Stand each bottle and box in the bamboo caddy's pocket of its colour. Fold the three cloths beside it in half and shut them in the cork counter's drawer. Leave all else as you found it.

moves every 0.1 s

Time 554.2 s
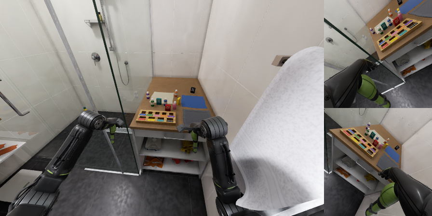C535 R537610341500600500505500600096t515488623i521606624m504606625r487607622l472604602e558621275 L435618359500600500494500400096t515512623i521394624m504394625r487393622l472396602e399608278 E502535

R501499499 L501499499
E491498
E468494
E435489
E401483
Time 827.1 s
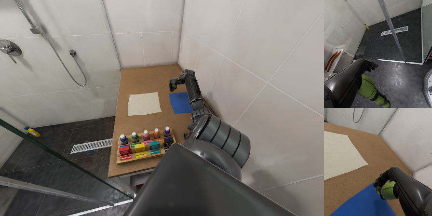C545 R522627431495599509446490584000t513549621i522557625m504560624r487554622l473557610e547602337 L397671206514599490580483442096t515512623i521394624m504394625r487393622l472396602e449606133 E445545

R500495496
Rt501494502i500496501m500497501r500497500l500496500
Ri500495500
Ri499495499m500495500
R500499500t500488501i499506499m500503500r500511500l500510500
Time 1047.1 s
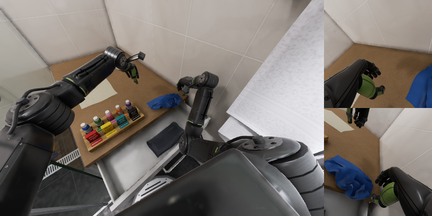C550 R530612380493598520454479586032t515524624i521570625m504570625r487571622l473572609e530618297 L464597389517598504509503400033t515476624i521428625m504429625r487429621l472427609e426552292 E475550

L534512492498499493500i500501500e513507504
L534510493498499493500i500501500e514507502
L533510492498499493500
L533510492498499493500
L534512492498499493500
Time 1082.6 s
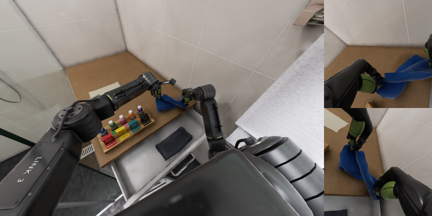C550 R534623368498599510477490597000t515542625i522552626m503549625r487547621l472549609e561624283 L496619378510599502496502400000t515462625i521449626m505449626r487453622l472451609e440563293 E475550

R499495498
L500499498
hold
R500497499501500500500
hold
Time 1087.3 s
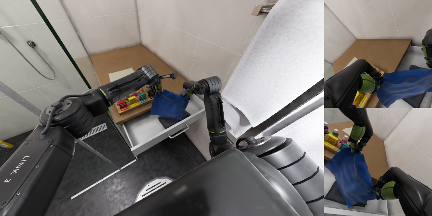C550 R534611369498599516472484595000t515542625i522552626m503549625r487547621l472549609e563621291 L496609377511599505496505400000t515462625i521449626m505449626r487453622l472451609e437558294 E475550

hold
hold
hold
hold
hold
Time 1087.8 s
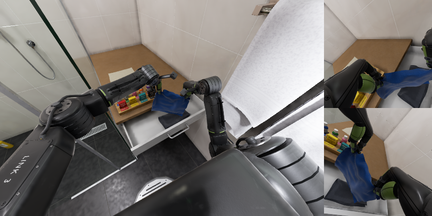C550 R534610369498599516472484595000t515542625i522552626m503549625r487547621l472549609e563621290 L496609377511599505496505400000t515462625i521449626m505449626r487453622l472451609e437558293 E475550

hold
hold
hold
hold
hold
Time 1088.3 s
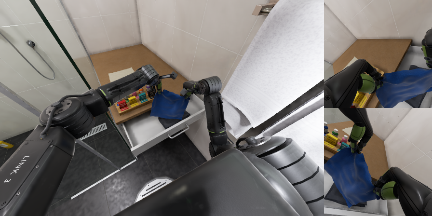C550 R534611369498599516472484595000t515542625i522552626m503549625r487547621l472549609e563621290 L496609377511599505496505400000t515462625i521449626m505449626r487453622l472451609e437558293 E475550

hold
hold
hold
hold
hold
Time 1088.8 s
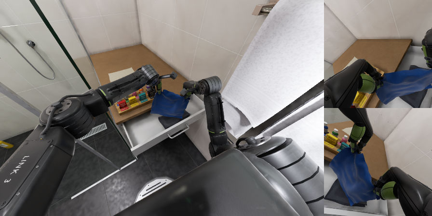C550 R534611369498599516472484595000t515542625i522552626m503549625r487547621l472549609e563621290 L496609377511599505496505400000t515462625i521449626m505449626r487453622l472451609e437558293 E475550

hold
hold
hold
hold
hold
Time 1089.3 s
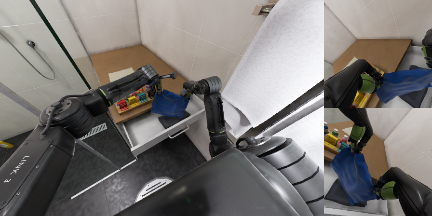C550 R534611369498599516472484595000t515542625i522552626m503549625r487547621l472549609e563621290 L496609377511599505496505400000t515462625i521449626m505449626r487453622l472451609e437558293 E475550

hold
hold
hold
hold
hold
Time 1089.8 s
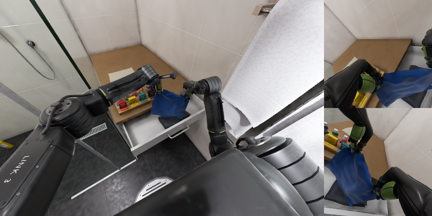C550 R534611369498599516472484595000t515542625i522552626m503549625r487547621l472549609e563621290 L496609377511599505496505400000t515462625i521449626m505449626r487453622l472451609e437558293 E475550

hold
hold
hold
hold
hold
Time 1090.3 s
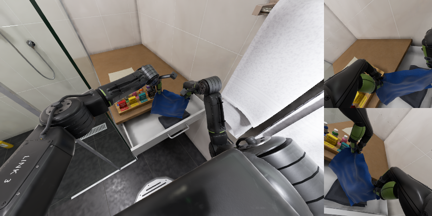C550 R534611369498599516472484595000t515542625i522552626m503549625r487547621l472549609e563621290 L496609377511599505496505400000t515462625i521449626m505449626r487453622l472451609e437558293 E475550

hold
hold
hold
hold
hold
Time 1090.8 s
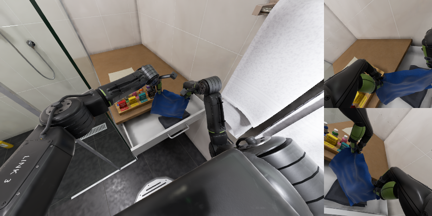C550 R534611369498599516472484595000t515542625i522552626m503549625r487547621l472549609e563621290 L496609377511599505496505400000t515462625i521449626m505449626r487453622l472451609e437558293 E475550

hold
hold
hold
hold
hold
R499499498 L498499498
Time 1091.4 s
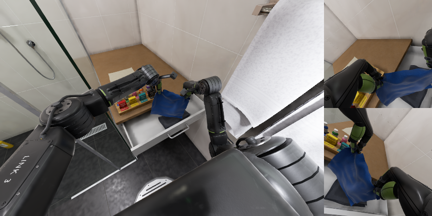C550 R534611369498599516472484595000t515542625i522552626m503549625r487547621l472549609e563621290 L496609377511599505496505400000t515462625i521449626m505449626r487453622l472451609e437558293 E475550

R494499499500499500500 L493501495501500499500
R487499500500498501500 L487503491502501499500
R480500502501497501500 L480505488502501498500
R477501503501496501500 L475506486502501497500
R476501503501496501500 L473507485502502497500
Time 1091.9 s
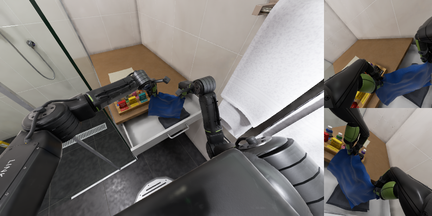C550 R526611370496599516468483593000t515542625i522552626m503549625r487547621l472549609e559621292 L488611373514599508495508400000t515462625i521449626m505449626r487453622l472451609e424561291 E475550

R475501502501496501500 L474507485503502497500
R475501502501495501500 L475507485503502497500e468506486
R475501502501495501500 L474508484502501497500
R474502502501496501500 L474506485502500498500
R473501502501497501500 L475506485
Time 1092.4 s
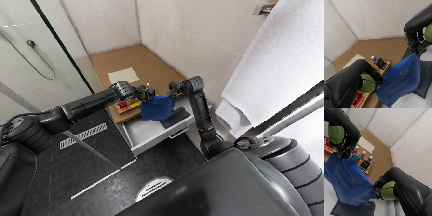C550 R513613372493598517461481590000t515542625i522552626m503549625r487547621l472549609e553621294 L474616366519597512494514401000t515462625i521449626m505449626r487453622l472451609e407565283 E475550

R472502501500498501500 L476506486
R471502501500498500500 L476506486500499501500
R471503501500497500500 L476505487500498502500e483498488
R471503501500497500500e494494510 L476505486500498502500
R470503501500498500500e495493512 L476505486500498502500
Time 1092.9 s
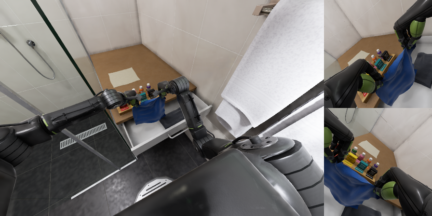C550 R497615374492598516456482588000t515542625i522552626m503549625r487547621l472549609e547620298 L461619360517598513495514401000t515462625i521449626m505449626r487453622l472451609e396566276 E475550

R472503501500498500500 L477505487500498502500
R477502500 L482504489
R484500500500499500500e495495507 L488503492500499501500
R493500499 L494501496
hold
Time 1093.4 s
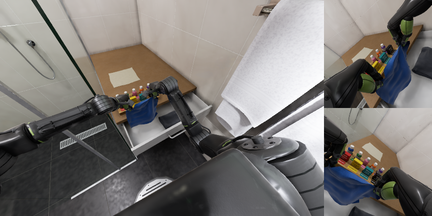C550 R487616375492598516454482587000t515542625i522552626m503549625r487547621l472549609e544618301 L452622355514598514498514401000t515462625i521449626m505449626r487453622l472451609e391567270 E475550

R501499499
hold
hold
hold
hold
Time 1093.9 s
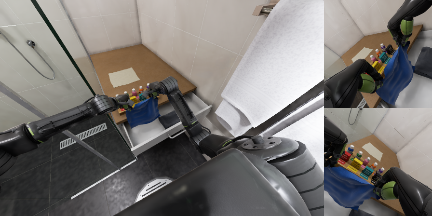C550 R487616375492598516454482587000t515542625i522552626m503549625r487547621l472549609e544618301 L452622355514598514498514401000t515462625i521449626m505449626r487453622l472451609e390567270 E475550

hold
L501499499
hold
hold
hold
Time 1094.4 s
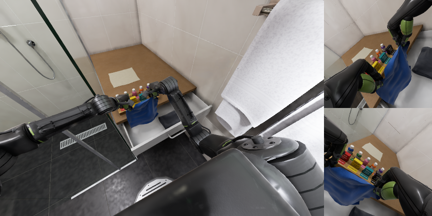C550 R487616375492598516454482587000t515542625i522552626m503549625r487547621l472549609e544618301 L453622356514598514498514401000t515462625i521449626m505449626r487453622l472451609e390567270 E475550

hold
hold
hold
hold
hold
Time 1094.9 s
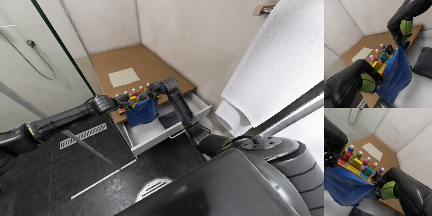C550 R487616375492598516454482587000t515542625i522552626m503549625r487547621l472549609e544618301 L453622356514598514498514401000t515462625i521449626m505449626r487453622l472451609e390567270 E475550

hold
hold
hold
hold
hold
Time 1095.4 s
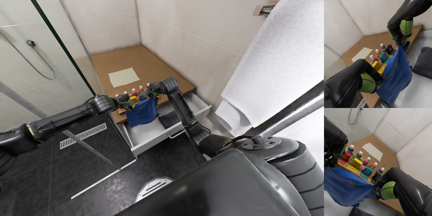C550 R487616375492598516454482587000t515542625i522552626m503549625r487547621l472549609e544618301 L453622355514598514498514401000t515462625i521449626m505449626r487453622l472451609e390567270 E475550

hold
hold
R500502500499500500500 L500502500
R500506502 L501505501500499501500
R500509504498499500500 L501509503499499501500
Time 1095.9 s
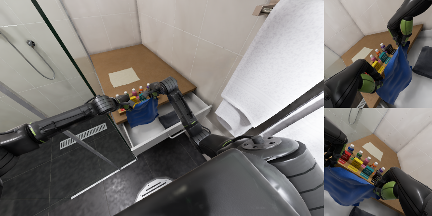C550 R487618376492599515454483587000t515542625i522552626m503549625r487547621l472549609e544618301 L453623356514598514498514401000t515462625i521449626m505449626r487453622l472451609e391568271 E475550

R501511505 L500511503499500502500
R502512504498500500500 L501512502499500502500
R502512502498500500500 L502512501
R502511499 L503512499499500501500
R503512496499500500500 L503512496
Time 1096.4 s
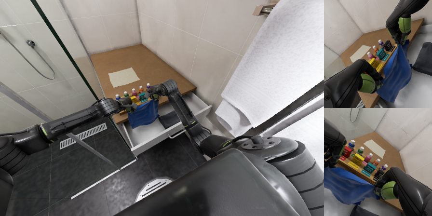C550 R487625378492599511454486588000t515542624i522552626m503549625r487547621l472549609e545618300 L453630357511599511498512401000t515462625i521449626m505449626r487453622l472451609e394571273 E475550

R503512494499500499500 L503511494499500500500
R504511493499500499500 L504512493
R504511492499500499500 L504511493499500500500
R504511492498500499500 L505511492498500500500
R505510492 L505510491e502503501
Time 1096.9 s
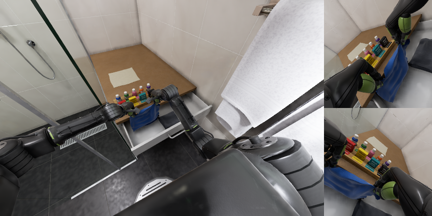C550 R489632374494599508454490588000t515542624i522552626m503549625r487547621l472549609e547621296 L455637354511599509498509400000t515462625i521449626m505449626r487453622l472451609e395575272 E475550

R506509491 L505510490499500500500
R506508490499500500500 L505508490
R506508489 L505508490499500500500
R505508489499500499500 L505508489
R506508489 L506508489499500500500
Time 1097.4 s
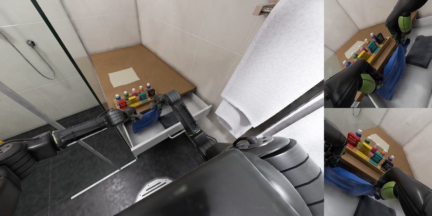C550 R492637369494600507454492588000t515542624i522552626m503549625r487547621l472549609e550623291 L458642349511599507498507400000t515462625i521449626m505449626r487453622l472451609e395578271 E475550

R506508489 L506508490
R506508489499500500500 L507509489499500500500
R506508489 L506508489
R506507489499500499500 L506508489499500500500
R506508489 L505509489
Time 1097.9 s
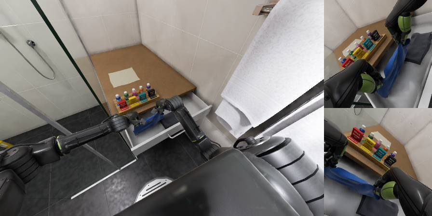C550 R496642364495600505454493588000t515542624i522552626m503549625r487547621l472549609e554625285 L461647344511599505498506400000t515462625i521449626m505449626r487453622l472451609e396582270 E475550

R506508489 L506508490499500500500
R506508489 L506508489
R506508489 L507508489
R506508489499500500500 L506508489e502504499
R506508489 L506508489499500500500
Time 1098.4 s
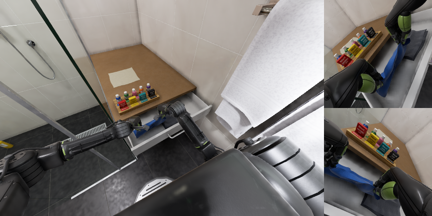C550 R499647358495600504453494588000t515542624i522552626m503549625r487547621l472549609e558626279 L465652338511599504498505400000t515462625i521449626m505449626r487453622l472451609e397585269 E475550

R506508489 L506508489
R506507489 L505508489
R504506491 L504506491
R503503494 L503504494
R501501496
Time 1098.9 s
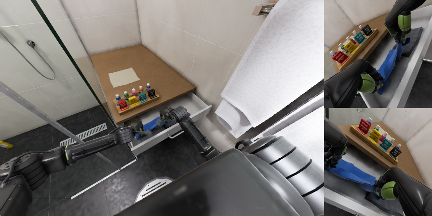C550 R501651354496600504454495588000t515542624i522552626m503549625r487547621l472549609e561627274 L467656334511599503498504400000t515462625i521449626m505449626r487453622l472451609e398589267 E475550

hold
L500499499
hold
hold
R500501500500500499500 L499501499
R499505501 L499504500
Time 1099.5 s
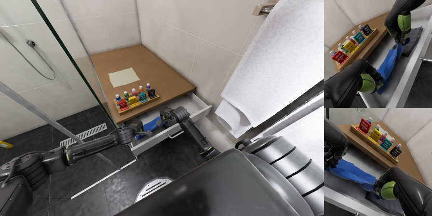C550 R502652353496600504454495588000t515542624i522552626m503549625r487547621l472549609e561627274 L467657333511599503498504400000t515462625i521449626m505449626r487453622l472451609e398589267 E475550

R498508502499499500500 L499508500499500499500
R498511503499499500500 L500510500499500498500
R498513504500499499500 L499511501
R497513505500499499500 L499511501499500499500
R496512506 L498510502500500499500
